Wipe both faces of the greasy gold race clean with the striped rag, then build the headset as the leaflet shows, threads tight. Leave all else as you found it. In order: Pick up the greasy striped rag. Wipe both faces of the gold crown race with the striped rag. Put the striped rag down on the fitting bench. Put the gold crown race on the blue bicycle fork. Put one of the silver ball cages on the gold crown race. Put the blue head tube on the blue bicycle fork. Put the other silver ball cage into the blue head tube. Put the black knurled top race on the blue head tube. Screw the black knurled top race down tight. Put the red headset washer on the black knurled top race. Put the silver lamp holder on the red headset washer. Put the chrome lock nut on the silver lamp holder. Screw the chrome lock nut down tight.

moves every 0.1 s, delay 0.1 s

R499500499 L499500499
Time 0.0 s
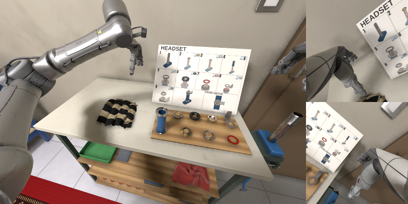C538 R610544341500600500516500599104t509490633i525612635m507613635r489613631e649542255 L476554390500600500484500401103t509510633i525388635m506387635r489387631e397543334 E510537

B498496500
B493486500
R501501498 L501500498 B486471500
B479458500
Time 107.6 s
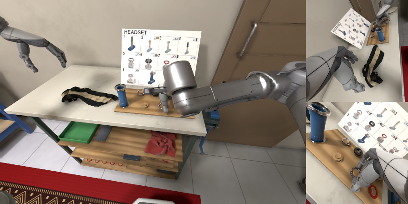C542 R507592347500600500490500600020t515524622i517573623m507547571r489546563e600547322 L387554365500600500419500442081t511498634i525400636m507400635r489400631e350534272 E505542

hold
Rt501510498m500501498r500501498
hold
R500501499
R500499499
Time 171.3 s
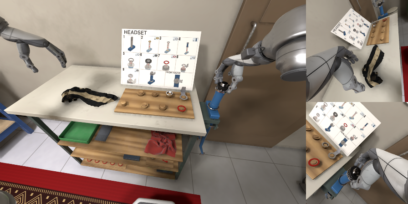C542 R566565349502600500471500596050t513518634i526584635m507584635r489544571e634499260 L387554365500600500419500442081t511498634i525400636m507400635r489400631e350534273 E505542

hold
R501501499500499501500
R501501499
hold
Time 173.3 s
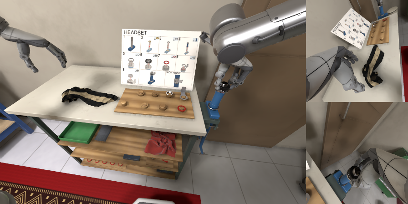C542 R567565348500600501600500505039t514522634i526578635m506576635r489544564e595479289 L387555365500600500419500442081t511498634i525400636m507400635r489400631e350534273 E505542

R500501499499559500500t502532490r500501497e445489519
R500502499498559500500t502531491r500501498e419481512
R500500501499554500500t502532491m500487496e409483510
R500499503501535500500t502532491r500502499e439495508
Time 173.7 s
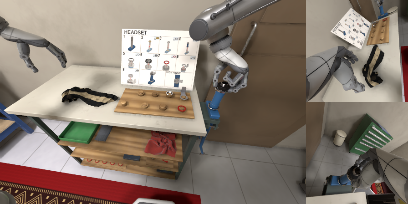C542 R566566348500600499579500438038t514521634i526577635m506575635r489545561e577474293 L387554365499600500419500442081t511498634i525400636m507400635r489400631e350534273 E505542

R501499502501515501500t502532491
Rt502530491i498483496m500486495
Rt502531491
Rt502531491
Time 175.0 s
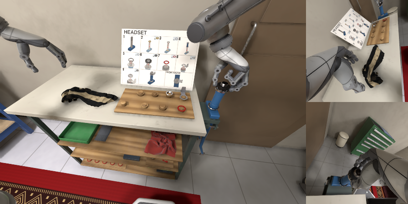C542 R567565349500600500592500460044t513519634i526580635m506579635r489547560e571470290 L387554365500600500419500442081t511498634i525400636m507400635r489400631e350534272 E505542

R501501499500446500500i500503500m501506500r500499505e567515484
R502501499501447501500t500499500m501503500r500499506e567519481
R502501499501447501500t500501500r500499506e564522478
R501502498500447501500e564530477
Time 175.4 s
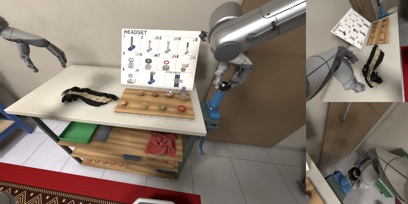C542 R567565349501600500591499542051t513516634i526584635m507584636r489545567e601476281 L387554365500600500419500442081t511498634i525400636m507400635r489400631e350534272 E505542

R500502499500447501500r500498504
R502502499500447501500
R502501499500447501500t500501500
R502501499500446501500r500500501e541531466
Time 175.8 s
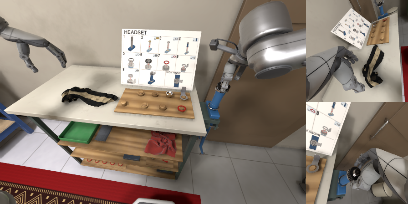C542 R567565349501600500538500593050t513517634i526584635m507584636r489543571e624490270 L387554365500600500419500442081t511498634i525400636m507400635r489400631e350534273 E505542

R502502499500447501500
R502502500500448501500
R501501500500452501500
R501500500501469502500e505505493
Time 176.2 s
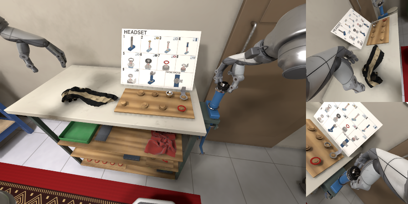C542 R567565349501600500467501594050t513518634i526584635m507584636r489543571e634499260 L387554365500600500419500442081t511498634i525400636m507400635r489400631e350534273 E505542

R500500500501487502500
hold
hold
hold
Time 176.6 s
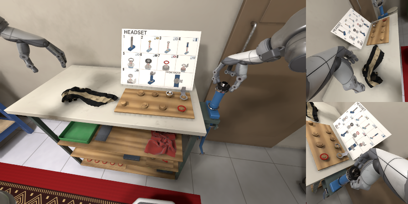C542 R567565349500600500456499590050t513518634i526584635m507584636r489543571e635499259 L387554365500600500419500442081t511498634i525400636m507400635r489400631e350534273 E505542

hold
R501502499
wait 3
R500501498500501500500t501503500i499496500m500496500
R500502497500503500500t501505500i499495500m500495500
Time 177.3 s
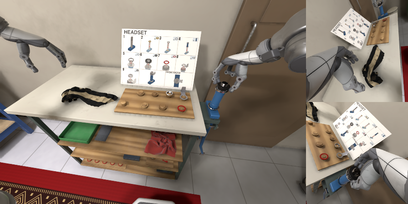C542 R567565350500600500456500590050t513518634i526584635m507584636r489543571e635499259 L387554365500600500419500442081t511498634i525400636m507400635r489400631e350534273 E505542

R500502497500506500500i500495500m500495500
R500501498500512500500t500499500i500495500m500495500
R500501498500529500500i500499500m500495500e497500510
R500501498500545500500t500501500m500499500
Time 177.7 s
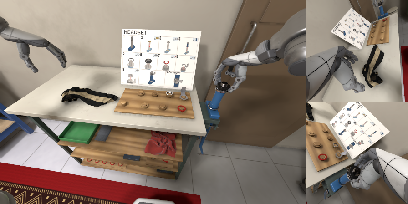C542 R567565349500600500469500595043t513520634i526579636m507578636r489543571e634499260 L387554365500600500419500442081t511498634i525400636m507400635r489400631e350534273 E505542

R501501498500555500500t501513498i499494499m499494498r500500499
R500501498500557499500t502524495i499488498m499489496r500500497e464471536
R500500498500558499500t503532491i498483496m499484494
R500500498500558499500t503531491r500500497e447466539
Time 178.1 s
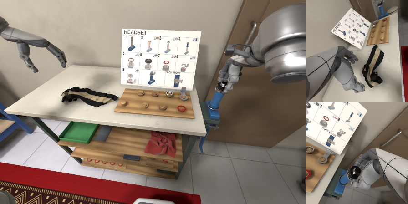C542 R567565349499600500533501594040t514521634i526578636m507577635r489544570e627493269 L387554365500600500419500442081t511498634i525400636m507400635r489400631e350534273 E505542

R500500498500558499500t503532491i498483495m500484494r500500497
R499500499500559499500t503531491i498483496r500500497e442474536
R499500499499559499500t502532491m500485495r500500497
R499500499499558499500t502532491i498484496r500501497e445485528
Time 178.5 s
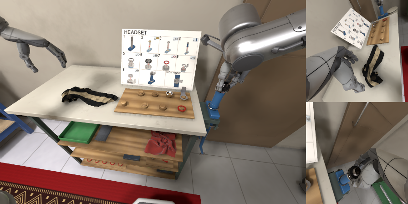C542 R567566348499600501595501530039t514522634i526577635m507576635r489544566e602480286 L387554365500600500419500442081t511498634i525400636m507400635r489400631e350534273 E505542

R499500499499558499500t502532491r500501497
R499500499499558499500t502532491r500501497e450491521
R500502498498559500500t502532491e426482514
R500501499499557500500t502532491r500501498e408481510
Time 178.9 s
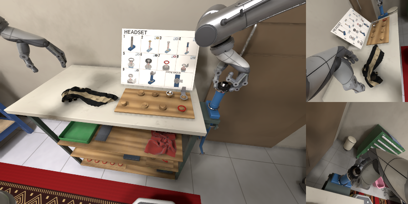C542 R567565348500600500592500460039t514522634i526577635m507576635r489545563e587478293 L387554365500600500419500442081t511498634i525400636m507400635r489400631e350534272 E505542

R500498501500541500500t502533490e429491508
R500498502501519500500t502533490r500501499
Rt502532491r500501499
Rt502532491
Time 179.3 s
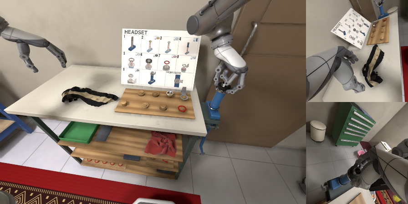C542 R566566348500600500555500417038t514522634i526577635m507576635r489546561e562473295 L388554365500600500419500442081t511498634i525400636m507400635r489400631e350534272 E505542

Rt502532491
Rt502532491
Rt501526493i498487497m499488496
R501498501t500510498i499495499m500495499
R502497501500496500500t500499500i500501500m501500500
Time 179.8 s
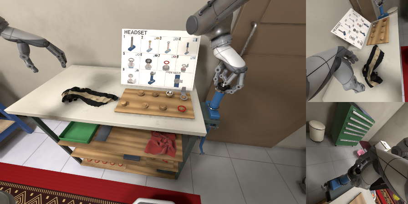C542 R566566348500600500555500417039t514522634i526577635m507576635r489546560e562473295 L388554365500600500419500442081t511498634i525400636m507400635r489400631e350534273 E505542

R502498500500480500500m501500500e520499495
R502498500501462501500t500499500m500500499e534496488
R502500499501450501500i500501500m500500499
R501500499501447501500t500498500i500502500m500502500e535494480
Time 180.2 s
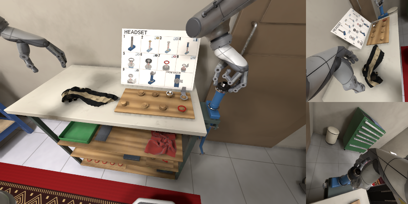C542 R567565349500600500586500448044t513519634i526579636m507579636r489546560e571471291 L387554365500600500419500442081t511498634i525400636m507400635r489400631e350534272 E505542

R500500498500446500500t499496500i500506500m500506500r500499503e549501481
R501501499500447501500i500504500m500506500r500498506e565513484
R502502499501447501500t500499500r500497507e567519483
R502502499501447501500t500501500m500501500r500498507
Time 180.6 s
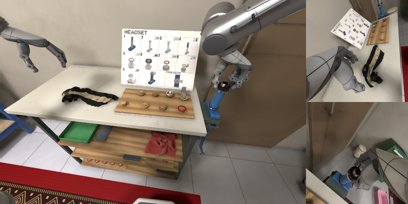C542 R567564349500600499599500512052t513516634i526584636m507584636r489545564e587472285 L388554365500600500419500442081t511498634i525400636m507400635r489400631e350534273 E505542

R501501499501447501500m500499500r500499505e560525475
R500500499501447501500t500501500r500500504e563534474
R502501499501447501500t500501500
R503502499500447501500
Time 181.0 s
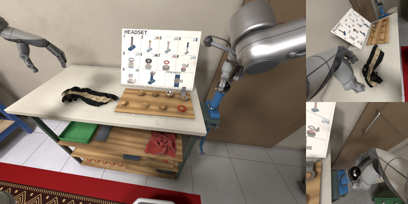C542 R567564349500600500564500577051t513517634i526584636m507584636r489543571e613482276 L387554365500600500419500442081t511498634i525400636m507400635r489400631e350534273 E505542

R502502499500447501500e543532467
R501501499500447501500
R502501500501448501500
R502501500501450502500e516516483
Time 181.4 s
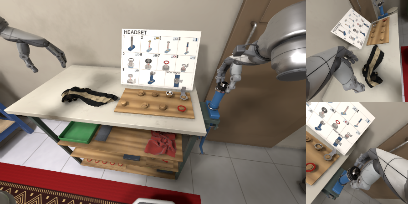C542 R566564349501600499486501599050t513518634i526584636m507584636r489543571e633497262 L387554365500600500419500442081t511498634i525400636m507400635r489400631e350534273 E505542

R502501500501465502500
hold
hold
hold
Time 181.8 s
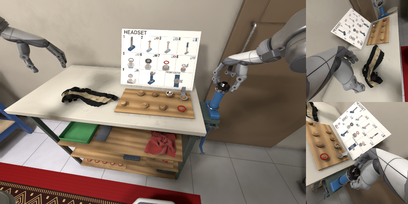C542 R567565349500600500456499590050t513518634i526584636m507584636r489543571e635499259 L387554365500600500419500442081t511498634i525400636m507400635r489400631e350534273 E505542

R500502499t500501500i500499500m500498500
R500503499500502500500t501505500i500495500m500495500
R500503499500506500500m500495500
R500502498500513500500t500501500i500494500m500494500
R500501498499529500500i500494500m500494500e496499510
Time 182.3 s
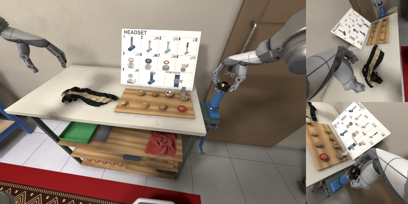C542 R567565349500600500460500592044t513520634i526580636m507580636r489543571e635500259 L387554365500600500419500442081t511498634i525400636m507400635r489400631e350534273 E505542

R500501498499545500500i500499500m500494500
R501501498500554500500t501511498i499495499m499495498r500500499
R500501498500557499500t502524495i498490497m499490496r500500497e465471535
R500501498500558499500t503534491i498484496m499485494
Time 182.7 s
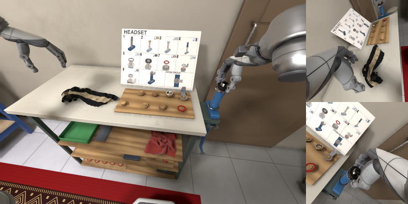C542 R567565349499600500523501597041t514521634i526578636m507577636r489543571e627494269 L387554365500600500419500442081t511498634i525400636m507400635r489400631e350534273 E505542

R500501498500559499500t503532491r500500497e447465539
R500501498500559499500t503532491i498483496m500484495r500500497
R500500499499558499500t503532491r500500497
R500500499498558499500t503532491r500500497e445482533
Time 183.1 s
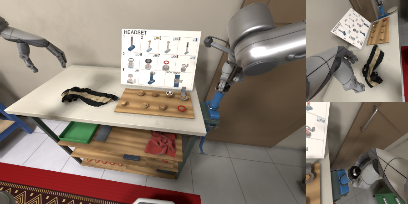C542 R567565349498600501582501558038t514522634i526577635m507576635r489543567e612484280 L387554365500600500419500442081t511498634i525400636m507400635r489400631e350534273 E505542

R499501499498559499500t503532490i498484496r500501497e444484528
R499501499499559499500t503533490r500501497
R499501499499558499500t503533490m499485494r500501497e452493522
R499502498498558500500t502532491e428482514
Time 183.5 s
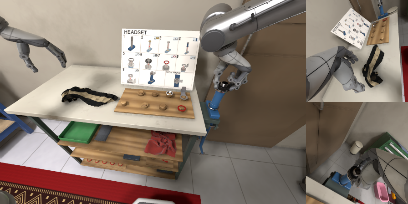C542 R567565348500600500595500470038t514522634i526577635m507576636r489544563e588478293 L387554365500600500419500442081t511498634i525400636m507400635r489400631e350534273 E505542

R499501499499557500500t502532490r500501498e407480510
R499499501500542500500t502533490m500486495e428491508
R499499502500520500500t502533490r500502499
Rt502531491i498482495m500484494
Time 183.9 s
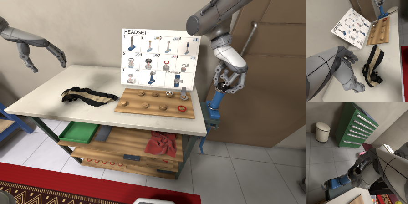C542 R567565348500600499556500417038t514523634i526578636m507577636r489545561e562473295 L388555365500600500419500442081t511498634i525400636m507400635r489400631e351534272 E505542

R501500500t502530491
Rt502531491
Rt502531491
Rt501525494i498486497m499487496
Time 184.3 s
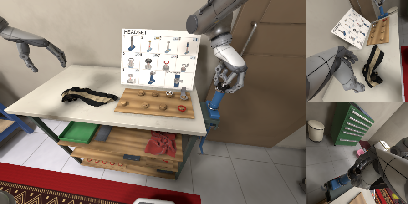C542 R566565348500600499554499416038t514523634i527577636m507577636r489547560e562473295 L387554365500600500419500442081t511498634i525400636m507400635r489400631e350534273 E505542

R501499500501499501500t500510498i499495499m500495498
R501498500502496501500t500499500i500501500m501500500
R501499499501480501500m500501500e519497493
R501499499501461500500t500499500e531495488
R502500499501450500500i500500499m500500499
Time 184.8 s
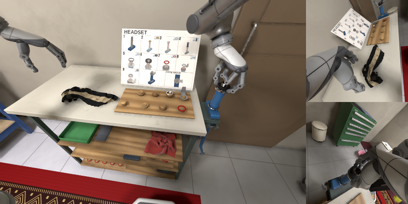C542 R566565348499600500563500422042t514521634i527580636m507579636r489547560e564472294 L387554365500600500419500442081t511498634i525400636m507400635r489400631e350534272 E505542

R501500499501446500500t500498500i500502500m500502500e535493480
R500501499501446500500t499495499i500505500m500506499r500499503e549501481
R501501499501446501500t499496500m500505500r500498506e564512483
R502502499501447501500t500499500i499502500m500503500r500497507e568519482
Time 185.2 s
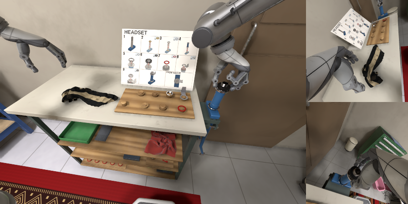C542 R567565349500600500599500483047t513518634i527582636m507581636r489546561e580470287 L388554365500600500419500442081t511498634i525400636m507400635r489400631e350534273 E505542

R502501499501447501500r500498507
R501501499501447500500m500499500r500499505e565530478
R501500499501446500500t500501500
R503502499501447501500
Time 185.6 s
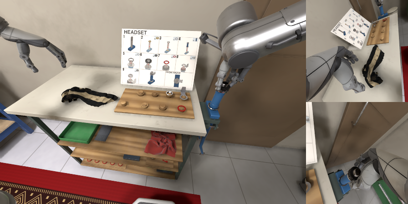C542 R566565349500600500583500556051t513517634i526584635m507584636r489543570e606478279 L387554365500600500419500442081t511498634i525400636m507400635r489400631e350534273 E505542

R502502499501447501500r500500501
R502501499501447501500e543532466
R501501499501446501500
R502501499500447501500
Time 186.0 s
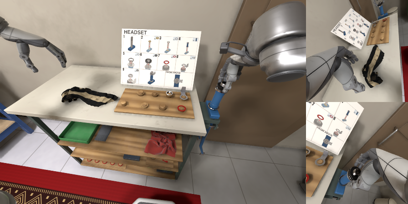C542 R566565349500600500514500599050t513518634i526584635m507584636r489543571e630495264 L387554365500600500419500442081t511498634i525400636m507400635r489400631e350534273 E505542

R502501500501450501500
R501500501501466501500e507506491
R501500500501485501500
hold
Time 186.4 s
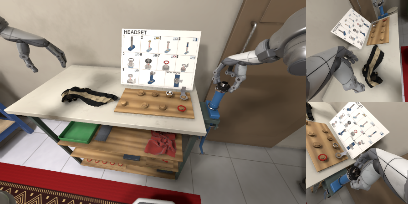C542 R566565349500600501459499591050t513518634i526584635m507584636r489543571e635499259 L387554365500600500419500442081t511498634i525400636m507400635r489400631e350534273 E505542

R501501499500500501500
hold
hold
R501502499500501500500t500501500i500499500m500499500
